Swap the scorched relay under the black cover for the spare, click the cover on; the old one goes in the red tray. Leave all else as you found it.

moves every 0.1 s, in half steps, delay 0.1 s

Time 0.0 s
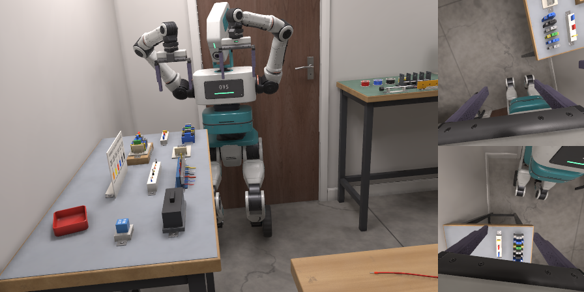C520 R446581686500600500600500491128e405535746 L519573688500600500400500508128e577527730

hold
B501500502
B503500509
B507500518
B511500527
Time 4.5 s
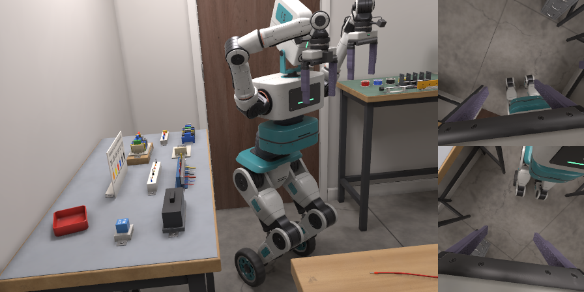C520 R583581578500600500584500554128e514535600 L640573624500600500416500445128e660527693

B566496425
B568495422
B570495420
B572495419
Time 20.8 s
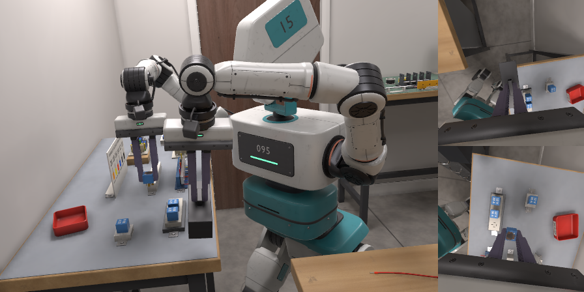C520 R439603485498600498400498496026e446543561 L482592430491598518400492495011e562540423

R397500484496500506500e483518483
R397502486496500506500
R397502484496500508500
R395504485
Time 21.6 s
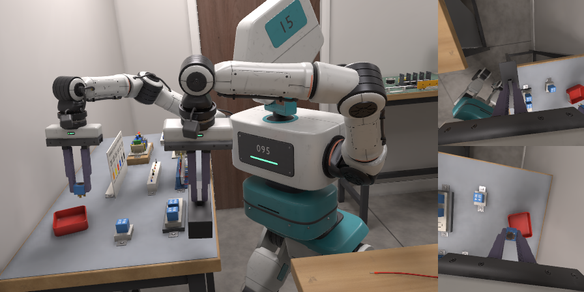C520 R396606478492599493400492496026e439554546 L482592430491598518400492495011e562540423

R459536491
R481534494
R495526498
hold
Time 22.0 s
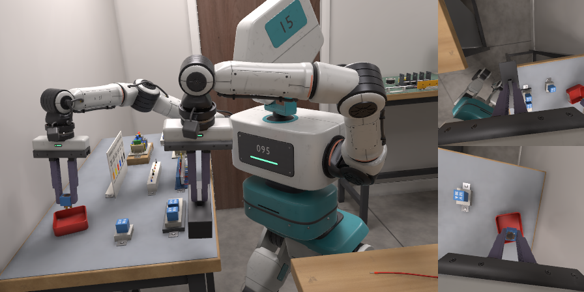C520 R390612477490599493401490496026e437557545 L482592430491598518400492495011e562540423

R500504500
hold
hold
R500512500
R501526502
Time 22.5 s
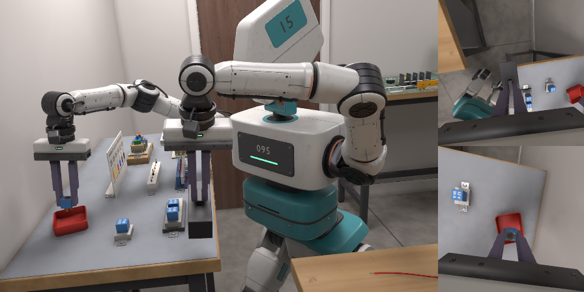C520 R390614477490599492401490496026e436558545 L482592430491598518400492495011e562540423

R501536502
R500536500
R500530500
R500522500
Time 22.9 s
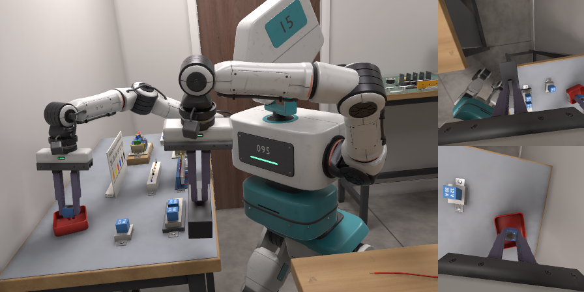C520 R390621477490599493401490496026e435560547 L482592430491598518400492495011e562540423

hold
R500502500
hold
hold
R500500500500500500514
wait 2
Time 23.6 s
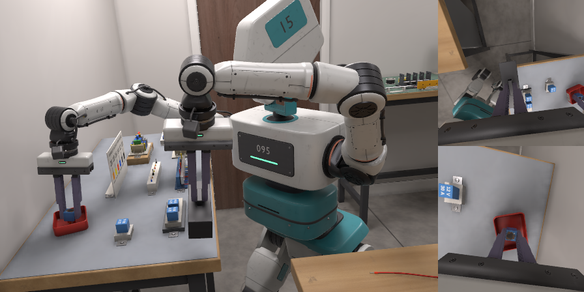C520 R390623478490599493401490496026e434561547 L482592430491598518400492495011e562540423

hold
hold
hold
R500492500
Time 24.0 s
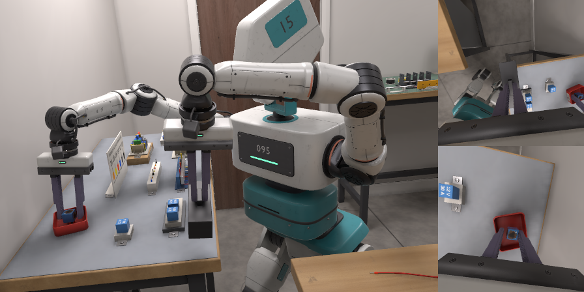C520 R390623478490599493401490496040e434561547 L482592430491598518400492495011e562540423

R500478500
R502458499
R504442499
R516438492501500497500
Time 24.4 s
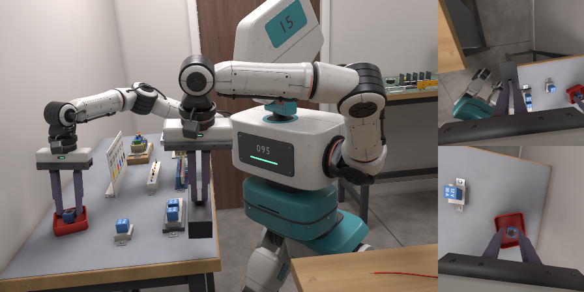C520 R390616477490599493401490496040e436558546 L482592430491598518400492495011e562540423

R540444481502500495500
R564460471504500494500
R582478462506500494500
R591490457506500494500e525480470
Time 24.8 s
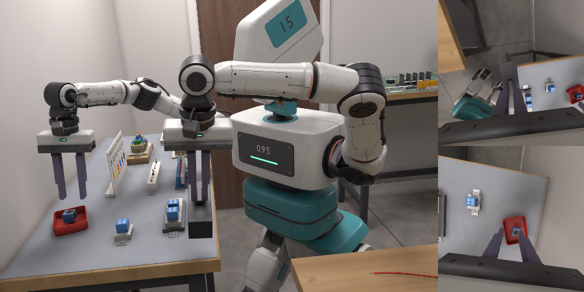C520 R400606473494600495400494496040e440554540 L482592430492598518400492495011e562540423

R591498457506500494500e525482470
R586502461506500494500e521488471
R580506463504500492500e518492472
R567512467
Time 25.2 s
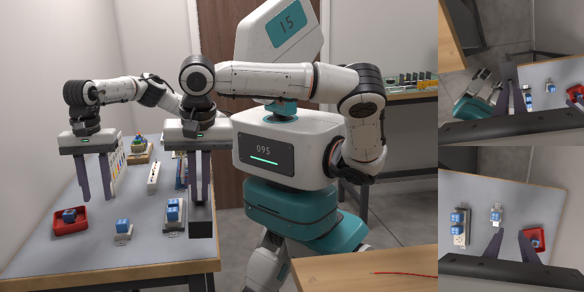C520 R420605464498600499400498496040e445551534 L482592430491598518400492495011e562540423

R551520475501500497500
R534524483
R516526492
R506518498
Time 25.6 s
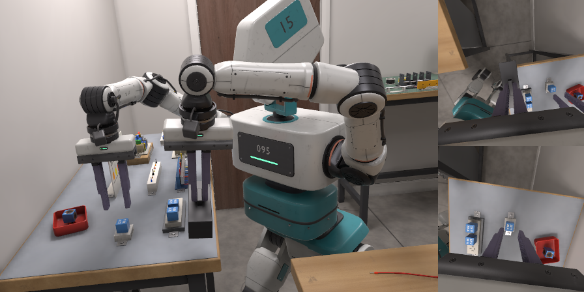C520 R430610459500600500400500496040e446551532 L482592430491598518400492495011e562540423

R500508500
hold
hold
hold
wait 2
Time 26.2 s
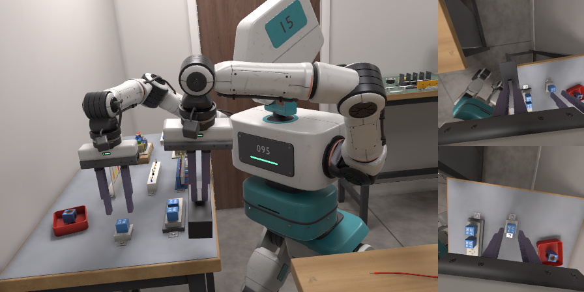C520 R430612459500600500400500496040e446552532 L482592430491598518400492495011e562540423

hold
R500514500
R499530498
R499542498
R500544500
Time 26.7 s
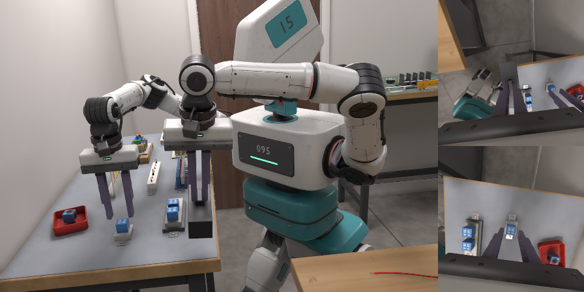C520 R430617459500600500400500496040e444553532 L482592430491598518400492495011e562540423

R500536500
R500526500
hold
R500504500
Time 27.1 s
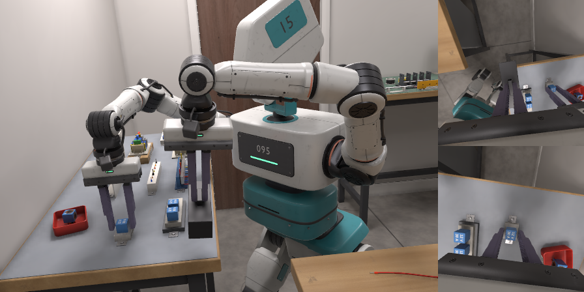C520 R430623459500600500400500496040e443555533 L482592430491598518400492495011e562540423

hold
hold
R502500499500500500460
hold
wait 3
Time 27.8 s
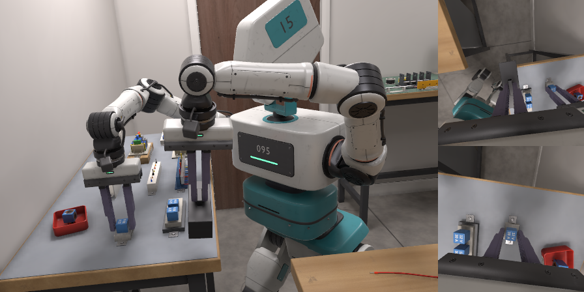C520 R430623459500600500400500496027e443555533 L482592430491598518400492495011e562540423

hold
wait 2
R500484500
R501466502
R507450508
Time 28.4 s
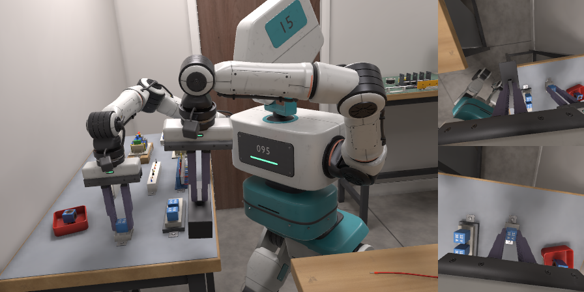C520 R430621459500600500400500496026e443554533 L482592430491598518400492495011e562540423

R516442515
R539446537e512462540
R561462559e508460565
R572480572e505466575
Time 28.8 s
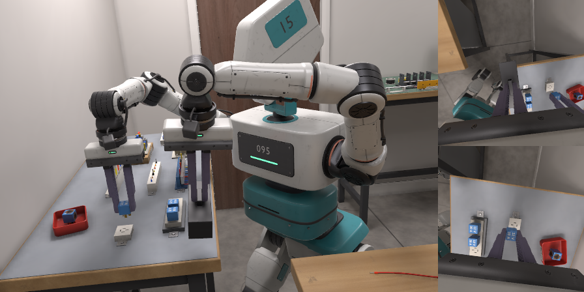C520 R436610464500600500400500496026e445547541 L482592430492598518400492495011e562540423

R575494573e503476573
R571500568e504482564
R565506562e505488556
R556514550
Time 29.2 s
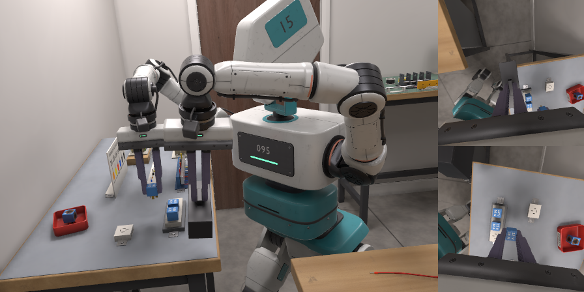C520 R452608480499600499400499496026e447542556 L482592430491598518400492495011e562540423

R544524539
R526532525
R513534512
R506528504
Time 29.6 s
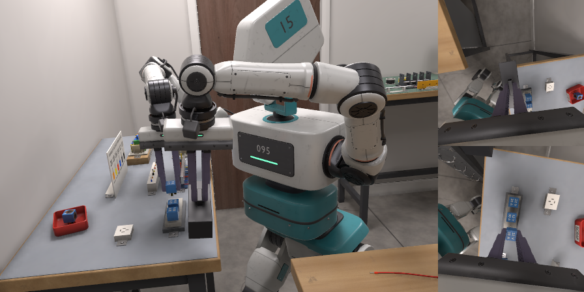C520 R460614487500600500400500496026e446543561 L482592430491598518400492495011e562540423

R503520501
R500510500
hold
R500500500
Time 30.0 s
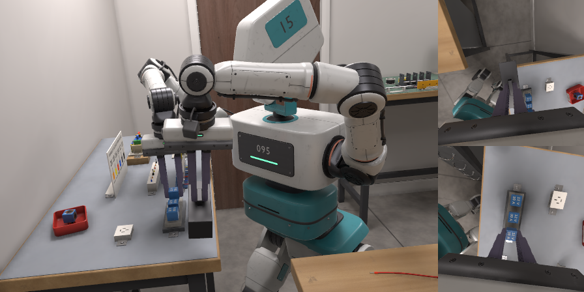C520 R460617487500600500400500496026e445544561 L482592430491598518400492495011e562540423

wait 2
R500502500
R500504500
R500506500
R500506500
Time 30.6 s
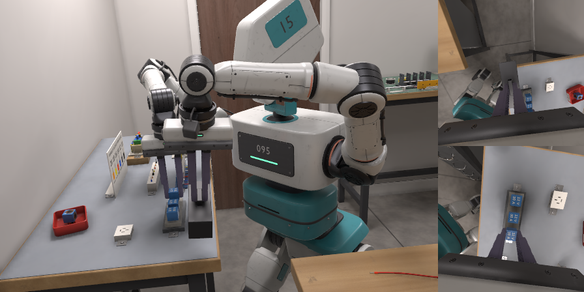C520 R460618487500600500400500496026e445544561 L482592430491598518400492495011e562540423

R500506500
R500504500
hold
hold
R500508500
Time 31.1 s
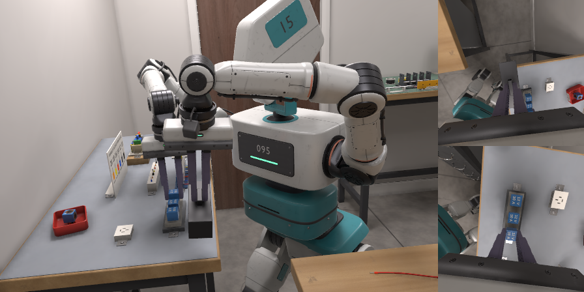C520 R460619487500600500400500496026e445544560 L482592430491598518400492495011e562540423

R500514500
R500518500
R500520500
R500524500
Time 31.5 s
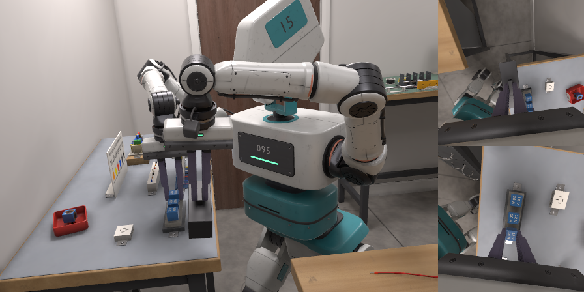C520 R460620487499600500400499496026e444545560 L482591430491598518400492495011e562539423

R500528500
R500534500e497504497
R500536500
hold
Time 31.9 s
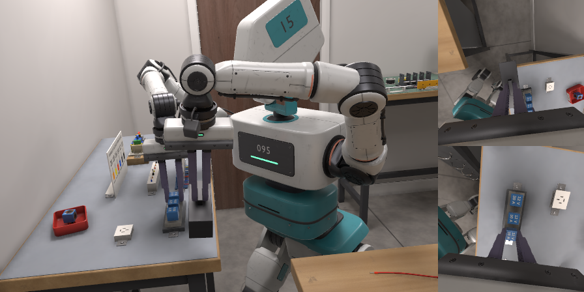C520 R460621487499600500400499496026e444544560 L483591430491598518400492495011e562539423

R500530500
R500522500
R500510500
R500504500
R500498500
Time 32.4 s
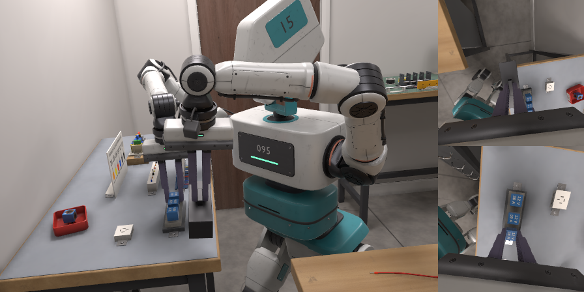C520 R460621487500600500400500496026e444545560 L482592430491598518400492495011e562540423

R500496500
hold
hold
R500500500
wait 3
R500500500500500500519
hold
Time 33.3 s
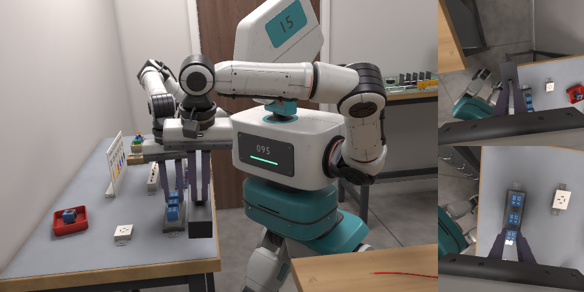C520 R460621487500600500400500496026e444545560 L482591430491598518400492495011e562540423

hold
hold
hold
hold
R500492500
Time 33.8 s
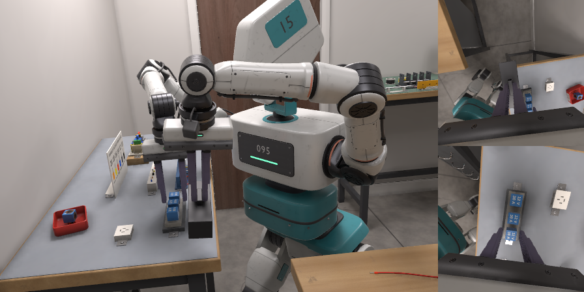C520 R460621487500600500400500496045e444545560 L482592430491598518400492495011e562540423

R500474500
R496454501 L496500506
R488436502 L490500520
R470432504 L481502541497500499500
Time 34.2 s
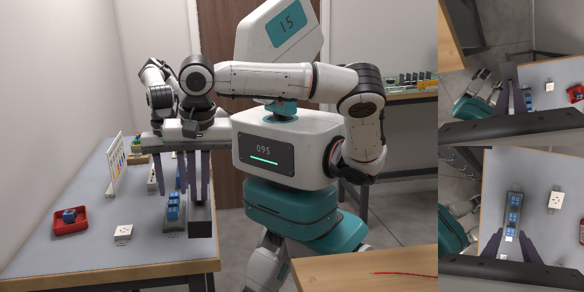C520 R459612487500600500400500496045e446543562 L481592432491598518400492495011e561539424

R439446507 L470504564492500496500
R410464511e492512513 L461504582490500495500
R395480514e487516511 L457504592490500495500e447484566
R395486514e484518504 L455506595490500495500e443488573
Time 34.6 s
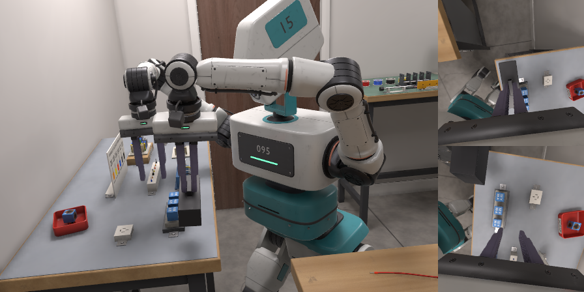C520 R442603489501600500400501496045e444545564 L474593448495599511400496495011e551537435

R398488513e484516497 L455506595488500496500
R407488512e487514492 L458506591488500496500
R421490509e490512489 L462506584490500497500
R437492508e494508489 L466514572493500498500
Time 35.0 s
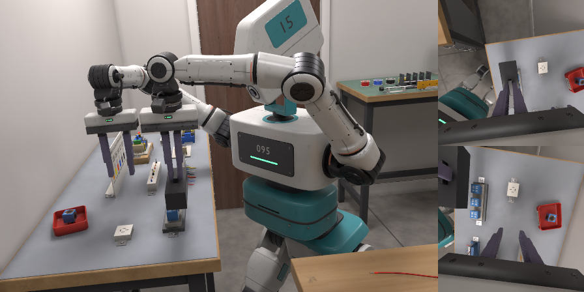C520 R421600492501600500400501496045e441549563 L464594468499600502400499495011e538537451

R457494505 L475532554
R473496501 L485546535499500498500
R487498500 L493552515500500500500
L497550503
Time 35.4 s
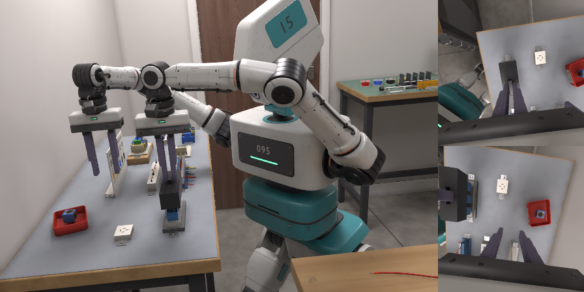C520 R415599493500600500400500496045e440550561 L460603477500600500400500495011e533540456

R500500500 L499542498
L500532500
L500522500
L500514500
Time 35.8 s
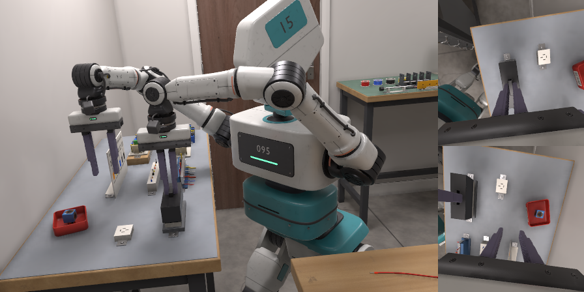C520 R415599493500600500400500496045e440550561 L460610476499600500400499495011e533541454

hold
hold
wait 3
R502500499
hold
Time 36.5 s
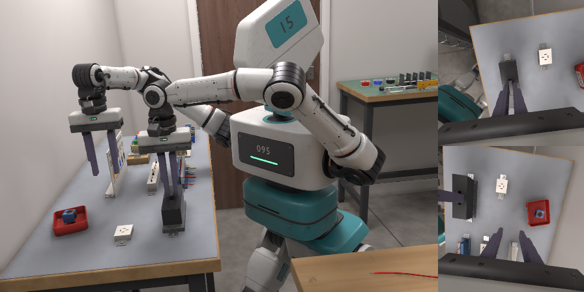C520 R415599493500600500400500496045e440550561 L461611476500600500400500495011e532541454

hold
hold
L500506500
L500512500
L500514500
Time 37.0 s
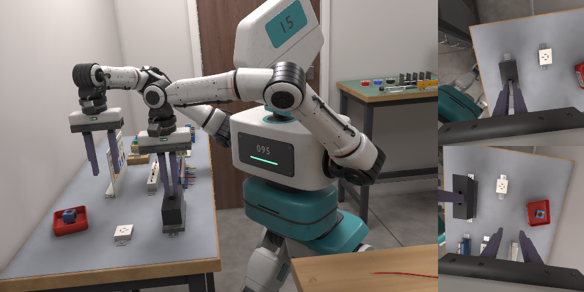C520 R415599493500600500400500496045e440550561 L461612476499600500400499495011e532541454

L498512501
L498514501
L500520500
L500526500
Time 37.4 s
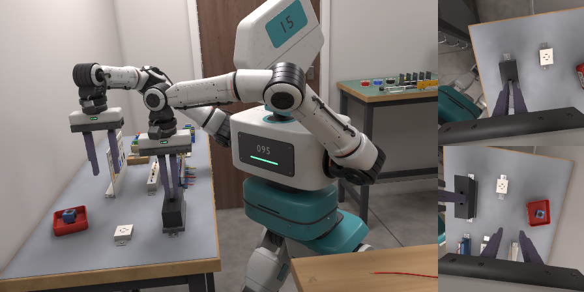C520 R415599493500600500400500496045e440549561 L461613476499600500400499495011e532541453

L498530501e499502503
hold
L498528501
L498520501
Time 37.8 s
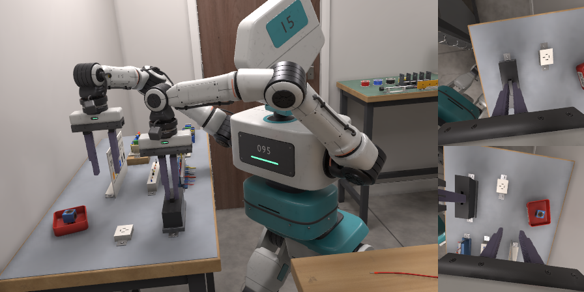C520 R415599493500600500400500496045e440550561 L461613476499600500400499495011e532541454

L498510501
L498502501
L498496501
L498494501
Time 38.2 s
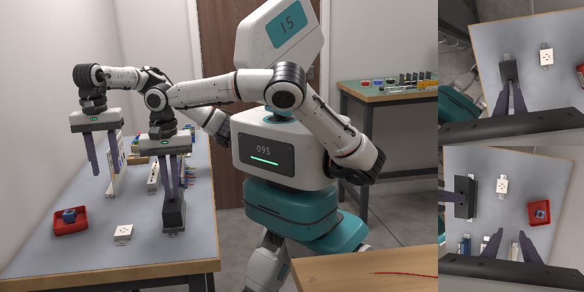C520 R415599493500600500400500496045e440550561 L461613476499600500400499495011e533541454

hold
R500500500
hold
L500500500
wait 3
L500500500500500500525
hold
hold
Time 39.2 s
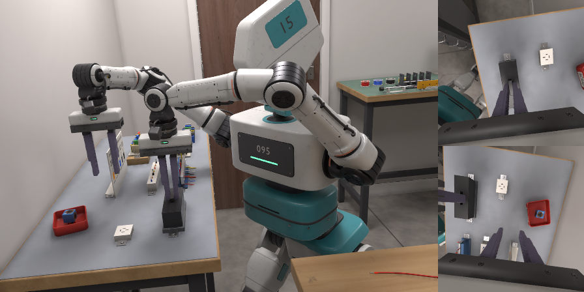C520 R415599493500600500400500496045e440550561 L461613476499600500400499495011e533541454

hold
hold
hold
hold
L500486500
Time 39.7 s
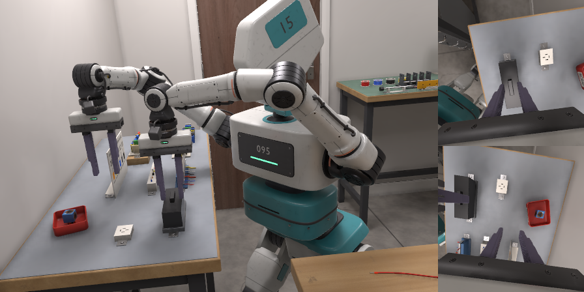C520 R415599493500600500400500496045e440550561 L461613476499600500400499495036e533541454

L498466501
L501444504
L506428506
L519428517
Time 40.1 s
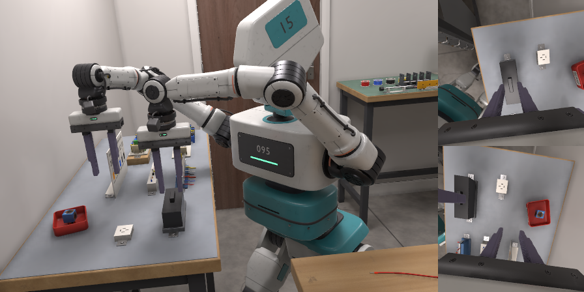C520 R415599493500600500400500496045e440550561 L461604477499600500400499495036e534539456

L531440527
L534456528e526478518
L525472523e521482516
L515488512
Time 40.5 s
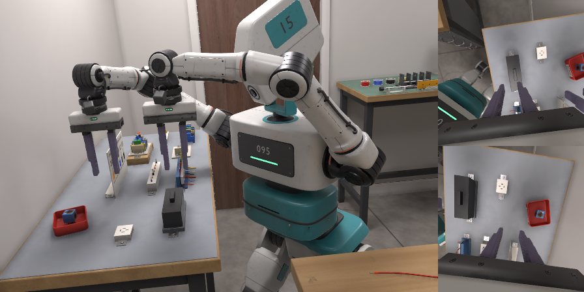C520 R415599493500600500400500496045e440550561 L467592482499600500400499495036e538535459

L506496504
hold
hold
hold
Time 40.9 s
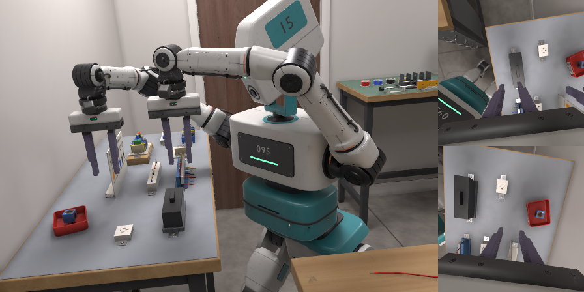C520 R415599493500600500400500496045e440550561 L468591483499600500400499495036e539534459

hold
hold
hold
hold
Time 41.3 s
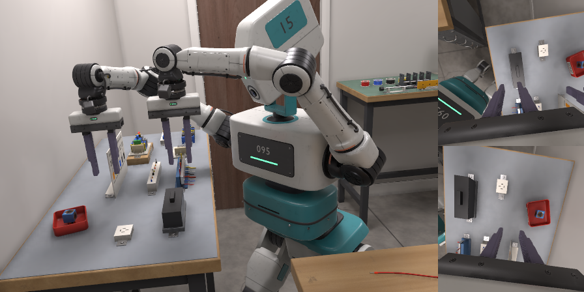C520 R415599493500600500400500496045e440550561 L468591483499600500400499495036e539534459

hold
hold
hold
hold
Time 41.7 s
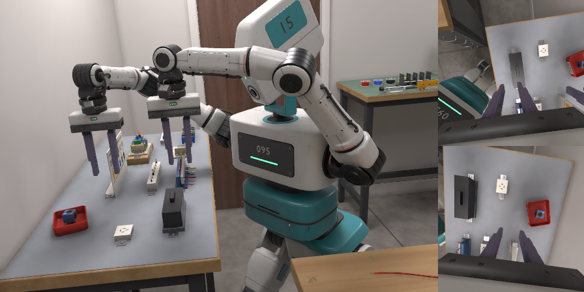C520 R415599493500600500400500496045e440550561 L468591483499600500400499495036e539534459

done
